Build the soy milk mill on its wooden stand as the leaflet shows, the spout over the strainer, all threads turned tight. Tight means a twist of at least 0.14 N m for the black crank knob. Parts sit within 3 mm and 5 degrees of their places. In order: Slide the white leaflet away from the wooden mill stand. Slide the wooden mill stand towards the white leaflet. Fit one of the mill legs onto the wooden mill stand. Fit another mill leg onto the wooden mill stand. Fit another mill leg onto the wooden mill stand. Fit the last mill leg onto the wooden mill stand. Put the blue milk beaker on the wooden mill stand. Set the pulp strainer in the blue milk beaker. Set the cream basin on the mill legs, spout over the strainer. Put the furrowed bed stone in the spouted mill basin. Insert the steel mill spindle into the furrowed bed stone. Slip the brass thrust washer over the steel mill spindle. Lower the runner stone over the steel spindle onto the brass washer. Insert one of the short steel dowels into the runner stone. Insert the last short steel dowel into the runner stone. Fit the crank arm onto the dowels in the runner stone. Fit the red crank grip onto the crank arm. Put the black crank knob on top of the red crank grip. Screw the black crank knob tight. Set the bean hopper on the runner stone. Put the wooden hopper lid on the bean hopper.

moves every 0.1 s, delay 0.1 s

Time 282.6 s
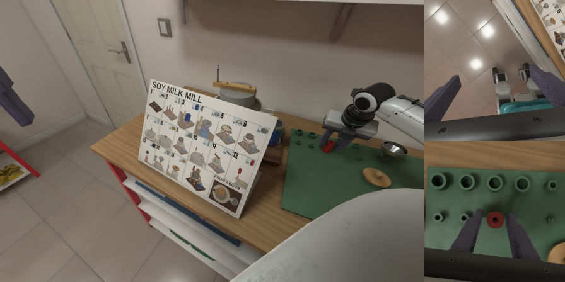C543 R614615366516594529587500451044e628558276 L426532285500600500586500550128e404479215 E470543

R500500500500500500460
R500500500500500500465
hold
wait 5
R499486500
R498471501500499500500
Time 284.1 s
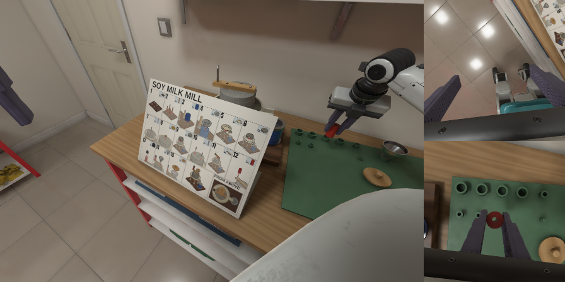C543 R608594368515594531590501456027e627553282 L426532285500600500586500550128e404479215 E470543

R461464513500492500500
R458468513500491500500
R456471514500490500500
R454474515500490501500
R453477515500490501500
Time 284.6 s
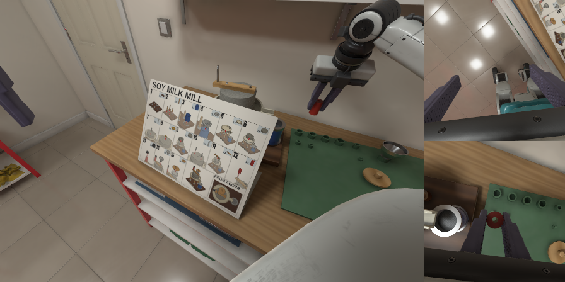C543 R584573376510594533596500472027e620534299 L426532285500600500586500550128e404479215 E470543

R452479515500490501500
R451478515500490500500
R451479515500490500500
R451479515501490501500e471472519
R452479515501490501500e469473517
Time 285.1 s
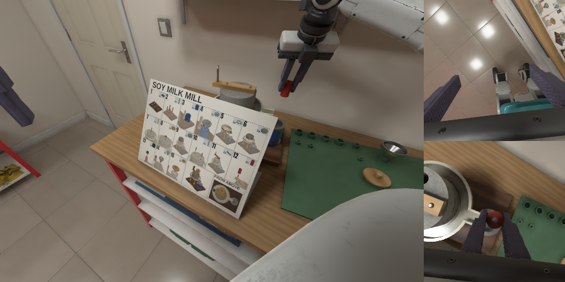C543 R560563383504594533599500488027e608520310 L426532285500600500586500550128e404479215 E470543

R452478515501490501500e465475517
R451479515500490500500e462478516
R451479515501490500500e460481515
R451480515501490500500e458483513
R452479515501490501500
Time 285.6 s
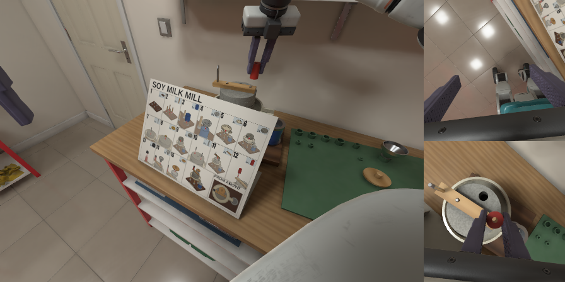C543 R530550392497594533600500509027e583505320 L426532285500600500586500550128e404479215 E470543

R453480515500490501500
R455484514501491500500
R464493511501493500500
R475500508501495501500
R488502505
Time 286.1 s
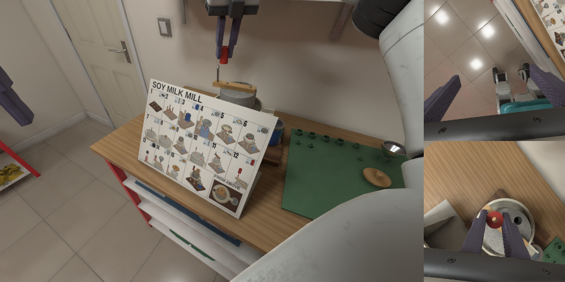C543 R509543398492594532597500524027e563502324 L426532285500600500586500550128e404479215 E470543

hold
hold
hold
R500500500
R500503500
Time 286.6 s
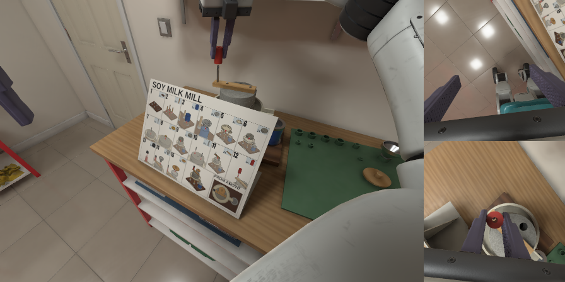C543 R506543399490594532596501526027e561503325 L426532285500600500586500550128e404479215 E470543

R500505500
R500506500
R500505500
R500505500
R500506500
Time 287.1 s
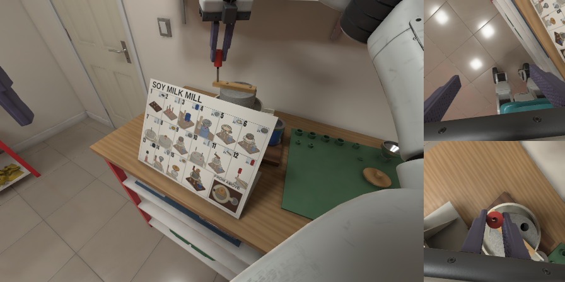C543 R506546399490594532596501526027e562504325 L426532285500600500586500550128e404479215 E470543

R500506500
R500506500
R500506500
R501506500
R501509500
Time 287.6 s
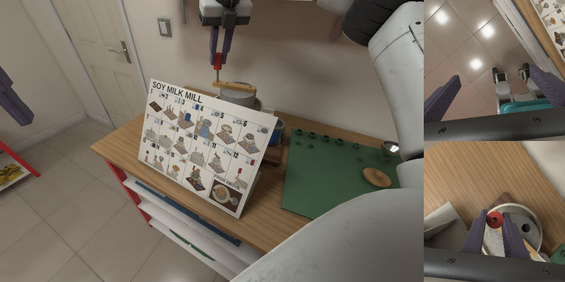C543 R505548399490594533596501526027e563505326 L426532285500600500586500550128e404479215 E470543

R501511500499500499500e500500500
R501501501499500500500e499500500
R499494502500500500500
R500495499
hold
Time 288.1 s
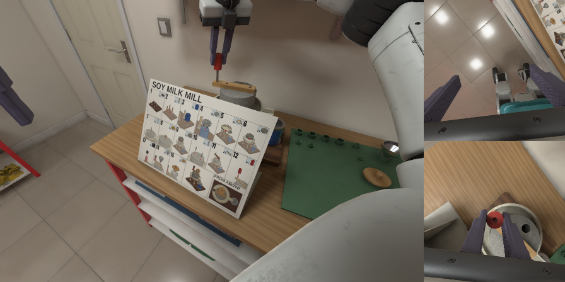C543 R505548399490594533597501526027e563505325 L426532285500600500586500550128e404479215 E470543

hold
hold
R501500500
R501502500499500500500
R500505500
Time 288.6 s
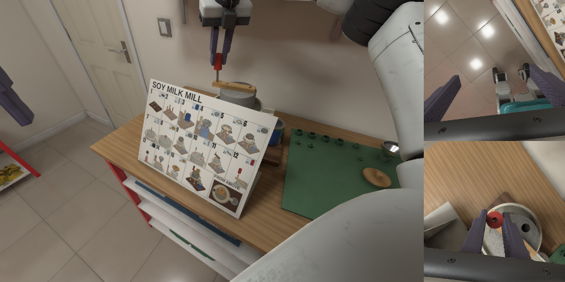C543 R506548399490594533597501526027e563505325 L426532285500600500586500550128e404479215 E470543

R500507500
R500506500
R500505500
R500505500
R500506500
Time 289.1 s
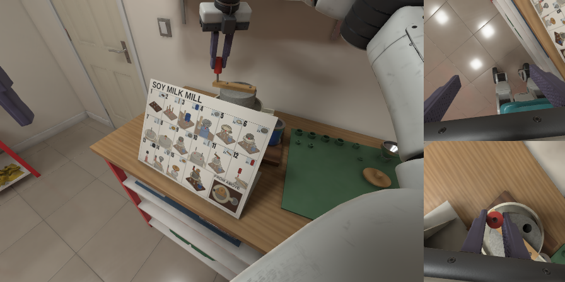C543 R506551399490594532597501526027e563506326 L426532285500600500586500550128e404479215 E470543

R501506500
R501506500
R500506500
R500506500
R500505500
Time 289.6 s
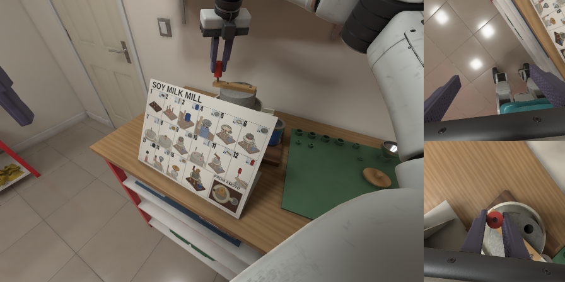C543 R506555399490594532597501526027e565508326 L426532285500600500586500550128e404479215 E470543

R500505500
R500506500
R500506500
R500505500500499499500
R501505500
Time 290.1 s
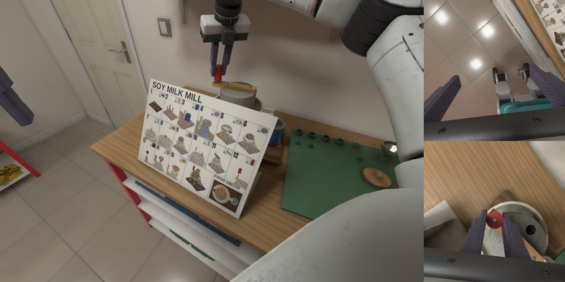C543 R506558399491594532596501527027e565509327 L426532285500600500586500550128e404479215 E470543

R501506500
R500506500
R500504500
hold
hold
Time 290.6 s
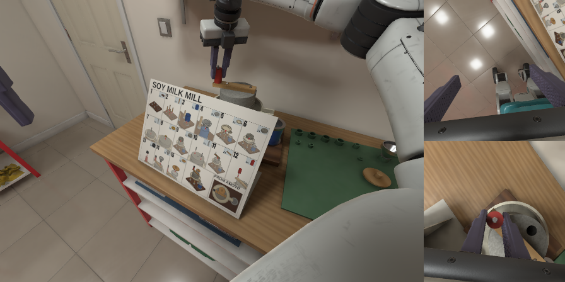C543 R506560399491594532596500527027e566510327 L426532285500600500586500550128e404479215 E470543

hold
R500501500499500500515
hold
hold
hold
hold
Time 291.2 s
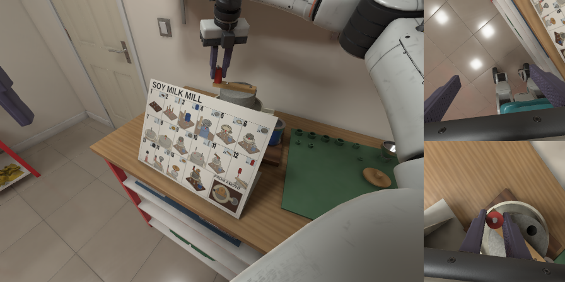C543 R506560399491594532596500527040e565510327 L426532285500600500586500550128e404479215 E470543

R500500500
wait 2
R500488500
R501476500
R504470498500501500500
R509471495500502500500e502486493
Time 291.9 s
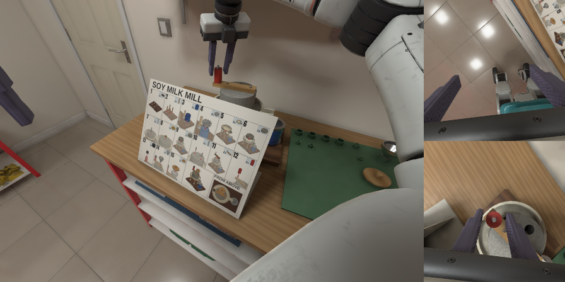C543 R506554399491594531596500527042e564507326 L426532285500600500586500550128e404479215 E470543

R522479490500504500500
R535487484500507500503
R543493481499508500500
R545495480499508500504
R545496480499508499500
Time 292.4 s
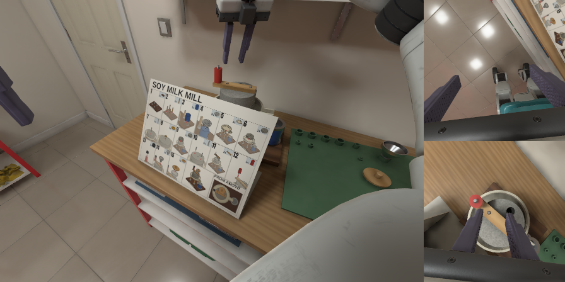C543 R523545392494594532599500516044e581505321 L426532285500600500586500550128e404479215 E470543

R544497479499508499500e536504485
R544498479498508500500e534506484
R541500480498507500500e531510486
R532506485499506499500e523511490
R520510491499504499500
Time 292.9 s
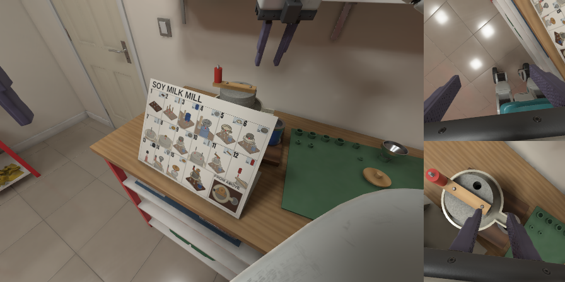C543 R546544381499595532600501502046e599510313 L426532285500600500586500550128e404479215 E470543

R510507496
hold
hold
hold
B500500499
B500500492
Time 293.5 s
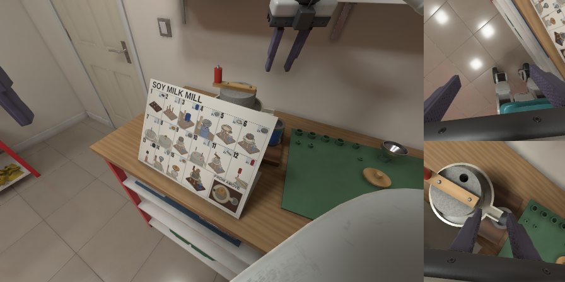C543 R550546379500595531600500500046e601511313 L426532285500600500586500550128e404479215 E470543

B500500480
R501500500 B500500465
R502501500 L501500501 B500500452
B500500441
R501500500500501500500 L501500501 B500500433
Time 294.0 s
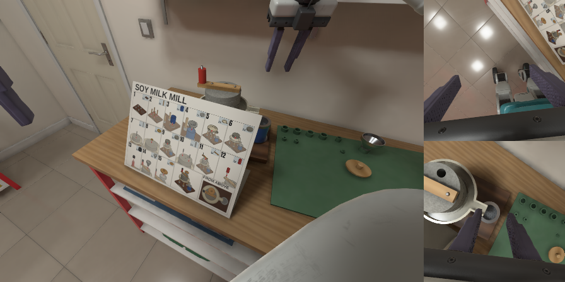C543 R550546379500595531600500500046e604511310 L426532285500600500586500550128e404479217 E470543

B500500429
R501500499 L501500500 B500500428
B500500430
B500500435
B500500442
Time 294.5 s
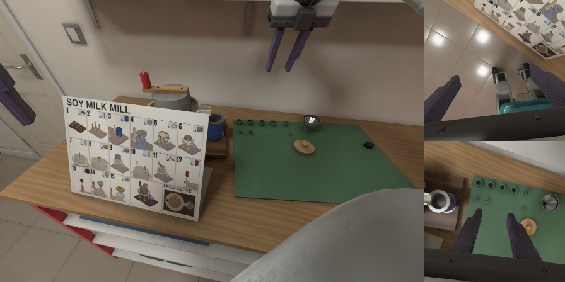C543 R550546379500595531600500499046e604511310 L427532285500600500586500550128e404479218 E470543

B500500453
R499500500 L499500499 B500500466
R498500500 B500500481
hold
R498499501500499500500 L499500499
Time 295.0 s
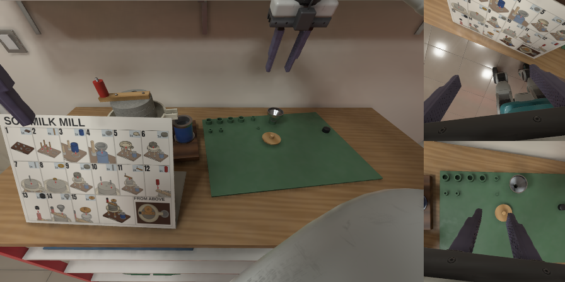C543 R550546379500595531600500499046e601511313 L426532285500600500586501550128e404479215 E470543

hold
R500500500500500500500 L500500500
hold
hold
hold
R509501502500502500500
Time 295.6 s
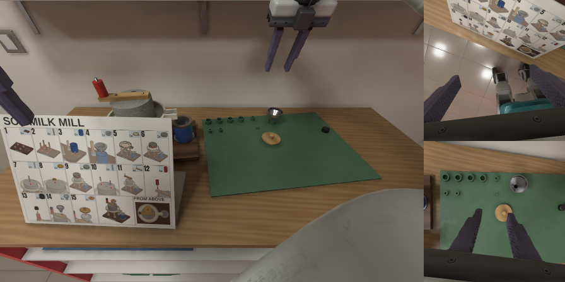C543 R549546379500595531600500500046e601511313 L426532285500600500586500550128e404479215 E470543

R519503504500504500500
R530513506500505500500
R536524507499506500500
R540531507499508500500
R541532508500508500500
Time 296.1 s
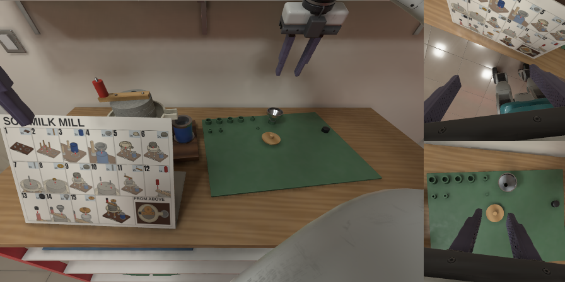C543 R563553382503595530600500491046e609519309 L426532285500600500586500550128e404479215 E470543

R541533508500508500500
R541532507499508500500
R541532507499508500500
R541532508500508500500
R541533508500508500500
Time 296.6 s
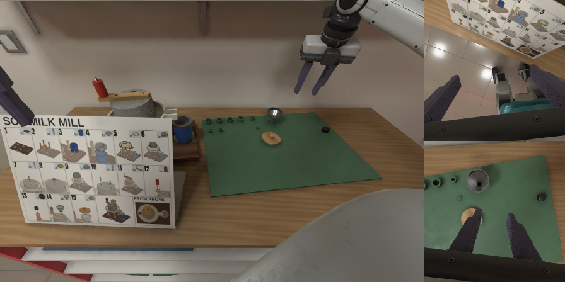C543 R586571386507596528597500476046e616530304 L426532285500600500586500550128e404479215 E470543

R541533508500508499500
R541532508500508499500
R541532507500508500500
R541532507500507500500
R541532508500507500500
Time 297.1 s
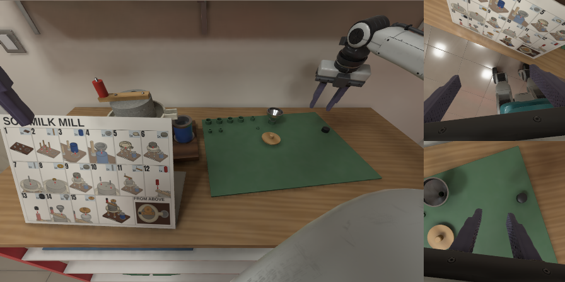C543 R606588390510596526593500463046e619534301 L426532285500600500586500550128e404479215 E470543

R539533508500508500500
R536532507500507500500
R526528505500505500500
R516523503501503499500
R507513502501502499500
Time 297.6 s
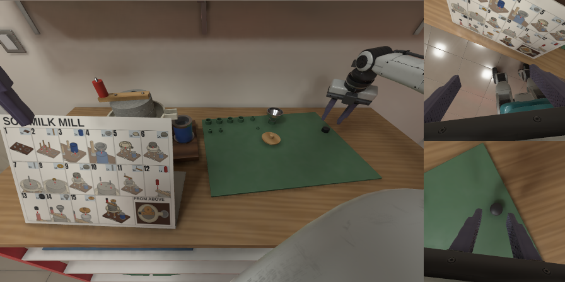C543 R627606394513596524587500451046e617535303 L426532285500600500586500550128e404479215 E470543

hold
hold
hold
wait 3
R499501500
hold
